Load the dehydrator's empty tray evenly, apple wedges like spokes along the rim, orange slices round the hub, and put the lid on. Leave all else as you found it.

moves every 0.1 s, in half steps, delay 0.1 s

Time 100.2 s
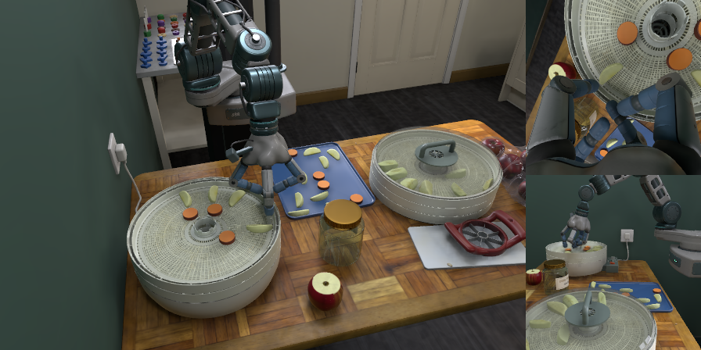C537 R501648429502597474494526596023t500454658i521500625m500496646r479500625e470553501

R559528593497474499500
R559538593496474498500
R556544590496476498500
R557548587497476499500
R556554585497478499500
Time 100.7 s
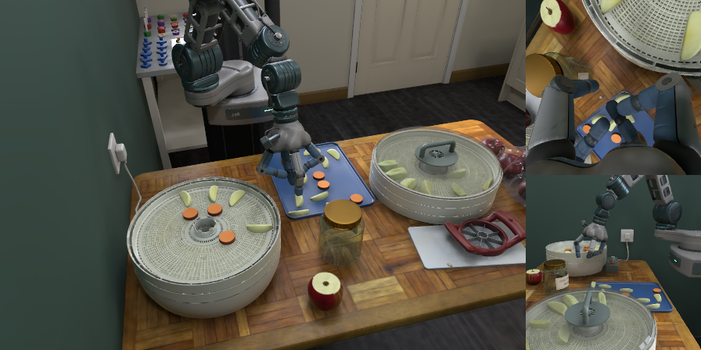C537 R516657452509595472473530592023t500454658i521500625m500496646r479500625e473549512

R553560585496478498500
R549560578496478498500
R544560572497480499500e546522510
R536556560497484499500
R526550545497488499500
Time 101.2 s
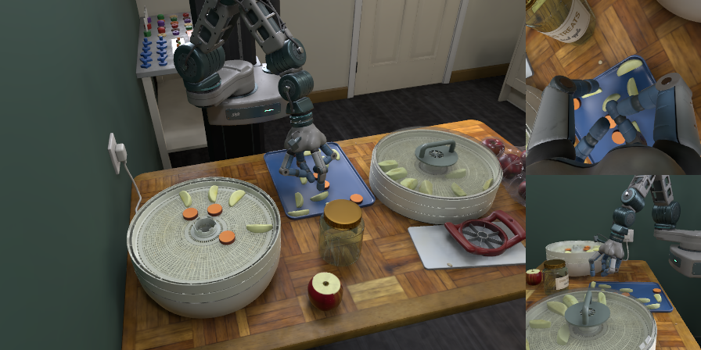C537 R529672473515594471456533584023t500454658i521500625m500496646r479500625e484551515

R519538528499492498500
R511528517
R503516508500498500500
R501506502
hold
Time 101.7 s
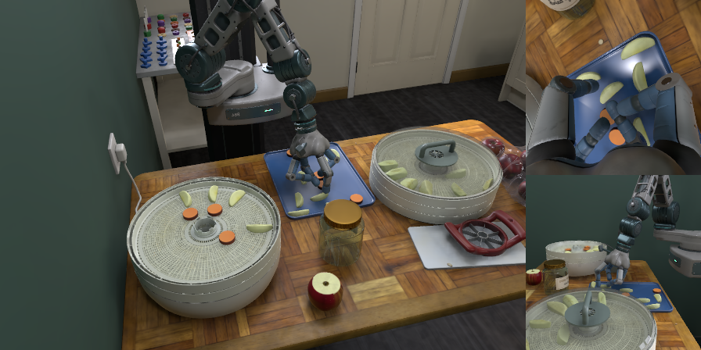C537 R533680479517594470452534581023t500454658i521500625m500496646r479500625e492556516

hold
hold
R500510500
R499520498
R499528498
R499530498
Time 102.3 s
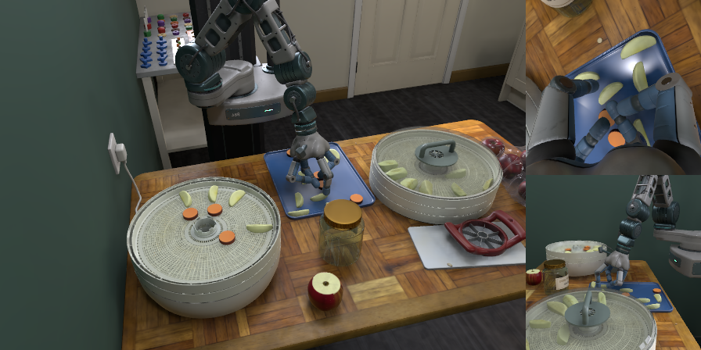C537 R533682478517594471452534581023t500454658i521500625m500496646r479500625e493557515

R498524501
R500516500
hold
R500502500
hold
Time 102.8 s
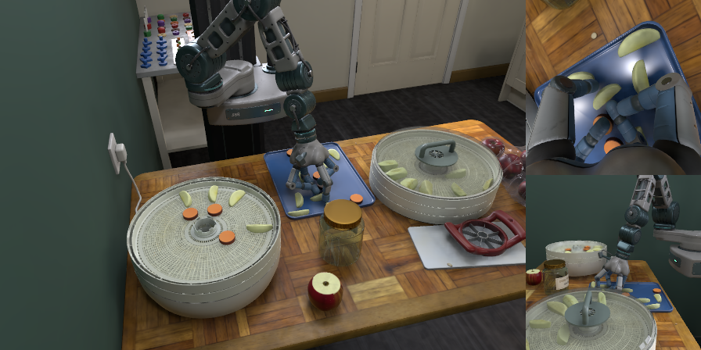C537 R533687478517594471452534581023t500454658i521500625m500496646r479500625e497561513

hold
Rt500503501
hold
Rt500503501
Rt500503501
Rt500503501
Rt500503501
Rt500503501
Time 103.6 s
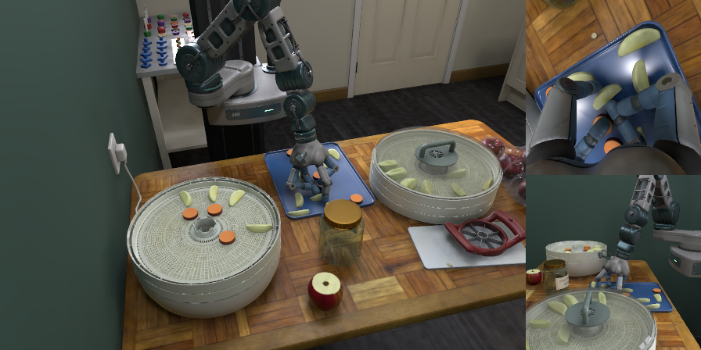C537 R533687478517594470452534581018t500459659i521500625m500496646r479500625e497561514

Rt500503501
Rt500504501
Rt500504501
Rt500504500
Rt500506500
hold
R498500501t500505499m500500501
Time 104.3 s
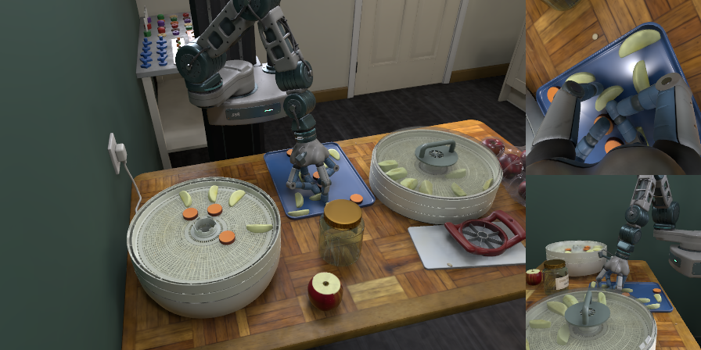C537 R533687478517594470453535581014t500464662i521500625m500497646r479500625e497560514

R498498501m500499500
R498490501m500498500
R498482501t500503499
R500472500t500504500
R500464500m500496497
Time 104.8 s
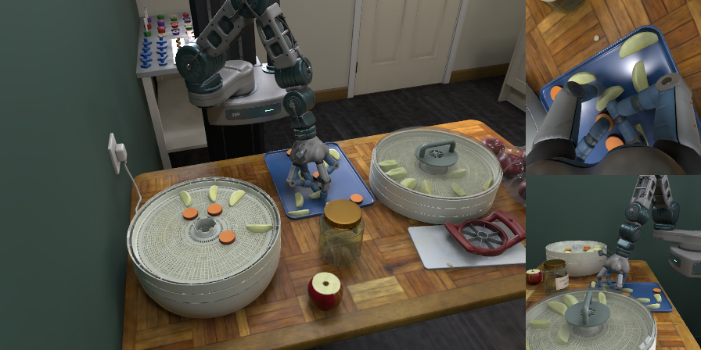C537 R532684478517594470452534581012t500466661i521500625m500498648r479500625e495559514

R500464500
R500468500t500504499
R500476500
hold
hold
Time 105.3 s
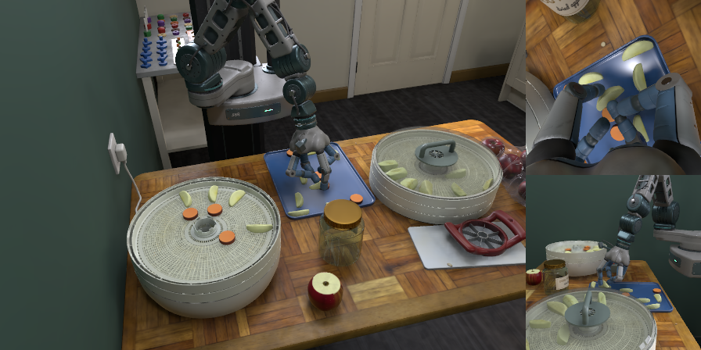C537 R533676478517594470452534581012t500467662i521500625m500498648r479500625e490554517

hold
hold
R498490497500502500500
R495478489502504499500
R486464473502510499500
R478452457504518499500
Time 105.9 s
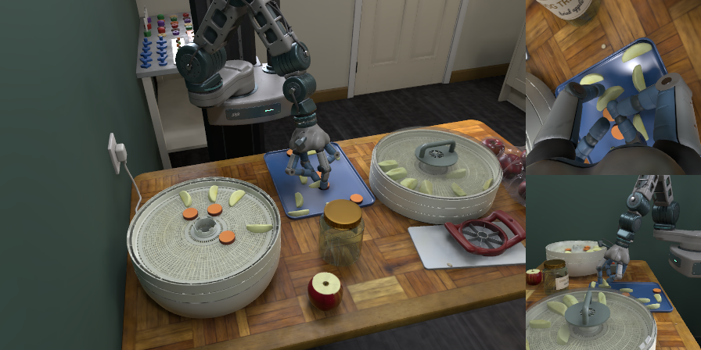C537 R532674478517594471454534582012t500467662i521500625m500498649r479500625e488553517

R467442438507526500500
R460436423507532500500
R453436413507534500500
R454440411507536500500
R452446409506538501500
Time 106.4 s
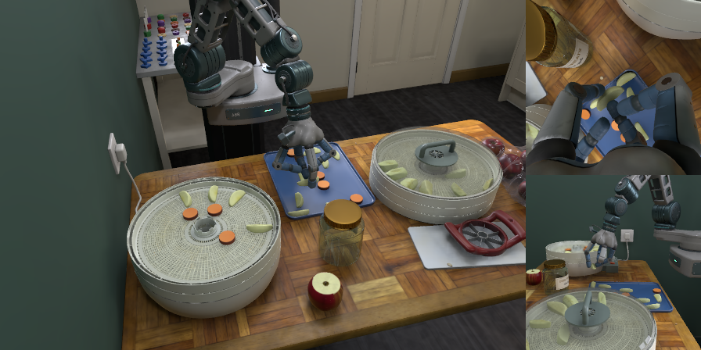C537 R523659461510596473474529592012t500467662i521500625m500498649r479500625e477548514

R453450406506538501500
R451454407504538502500
R450458406503538501500
R451464407503540501500
R451472407501540502500e507530449
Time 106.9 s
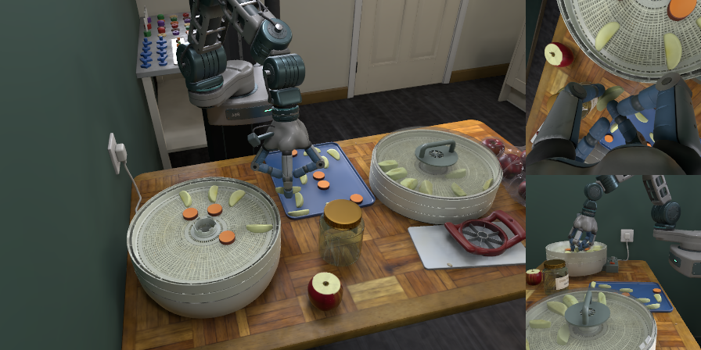C537 R510647437501597476507524597012t500467662i521500625m500498649r479500625e474550506

R453482406499538503500
R451492407499538503500
R455508412499536503500
R459526422499532503500
R468542439498524501500
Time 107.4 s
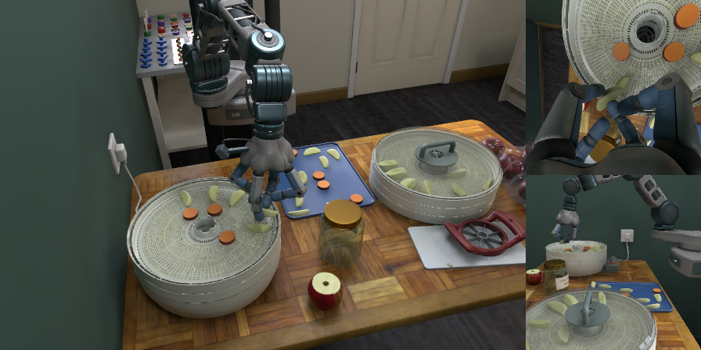C537 R498643413491597479540523589012t500467662i521500625m500498649r479500625e478559490

R479552459498518501500
R490550478497510502500
R495544489
R498530497
R499518498
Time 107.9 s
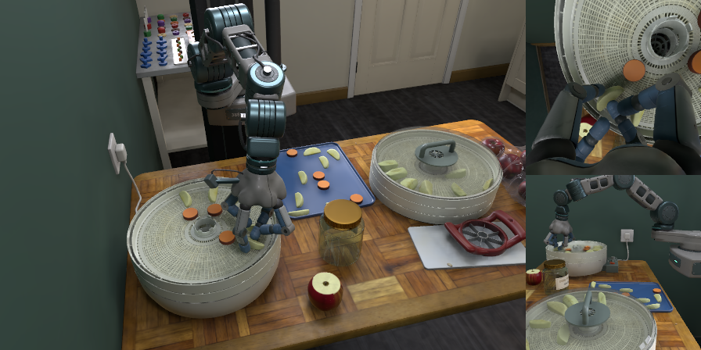C537 R492655403487597480551524582012t500467662i521500625m500498649r479500625e481569481

R503508501500500500500
hold
Rm500497498
R500504500m500497497
Rm500496497
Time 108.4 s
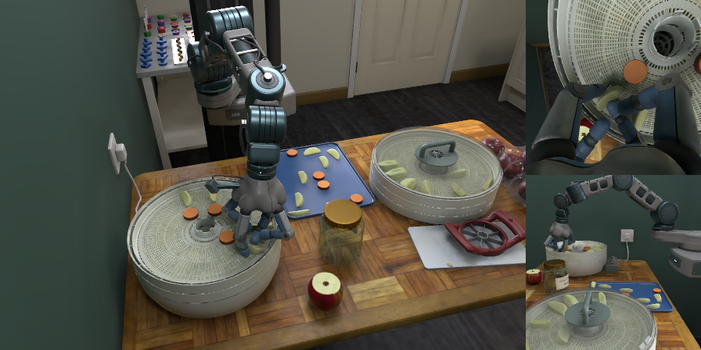C537 R492657402487597479552524582012t500467662i521500625m500498649r479500625e481570480

Rt500497499
hold
Rt500497499m500495496
Rt500497499
Rt500497499
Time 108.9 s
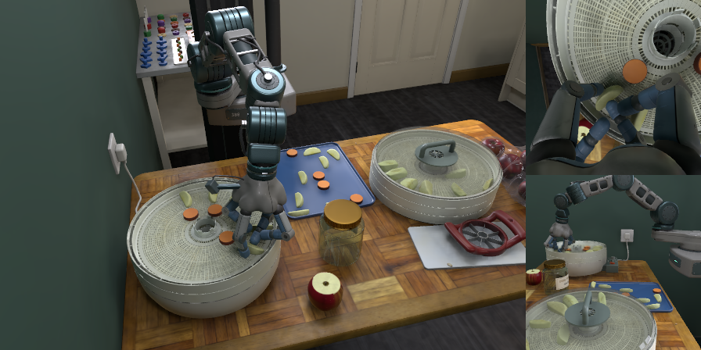C537 R492657402487597479551524582013t500464661i521500625m500496647r479500625e481570480

Rt500496499
Rt500495500m500501500
Rt500495500m500502501
Rt500496499m500502502
hold
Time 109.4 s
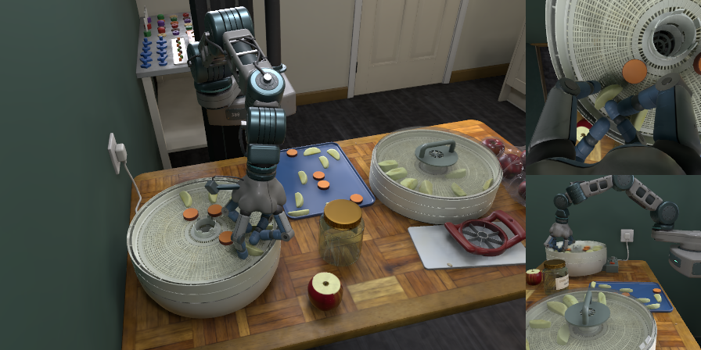C537 R492657402487597480552524582018t500457660i521500625m500495645r479500625e481570480

Rt500497499m500501501
Rt500499499
hold
R500498500
R501488502
R501476504500502500500
R505460514501508497500
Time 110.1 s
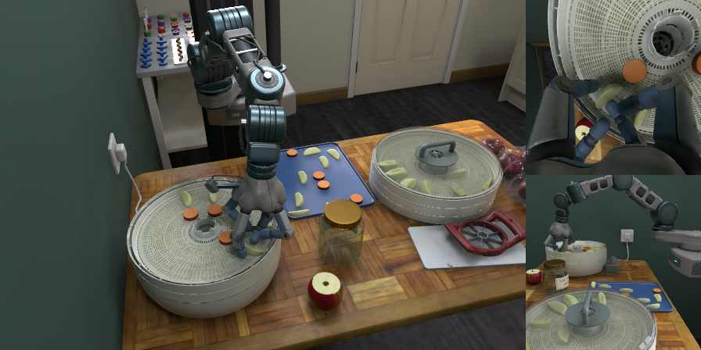C537 R492656403487597480552524582022t500455658i521500625m500496647r479500625e481570480

R511448527502516496500
R516450545502524496500
R521460559504530495500
R523476566505536494500
R526486570505538494500
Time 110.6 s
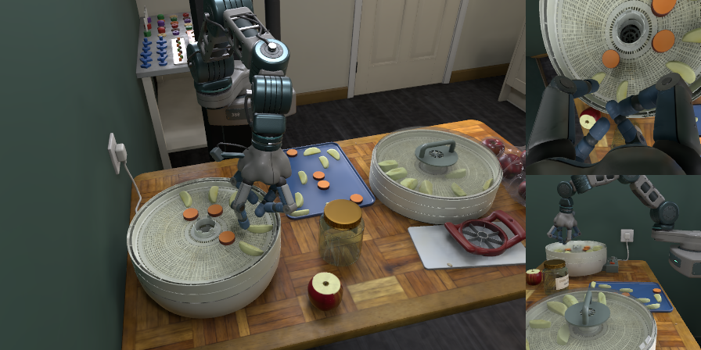C537 R496645413488598483567521571022t500455658i521500625m500496647r479500625e481562487

R528496573505540494500e494480533
R526502574505540494500
R522506572507540495500
R527510571508538497500
R530514572506538498500
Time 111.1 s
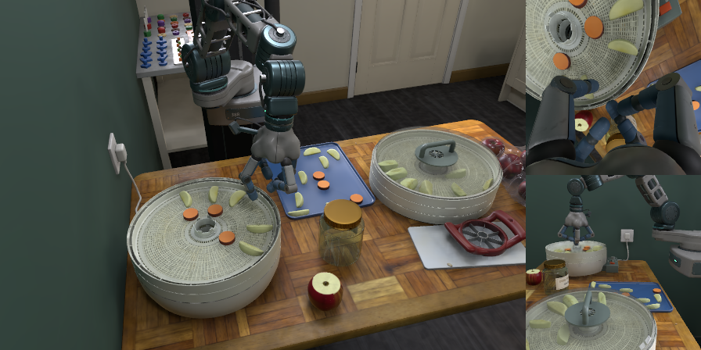C537 R503644432488599492589514543022t500455658i521500625m500496647r479500625e479556496

R527516571505540497500
R525516572505540497500
R525518572506540498500
R527520571507540500500
R527522571507540500500
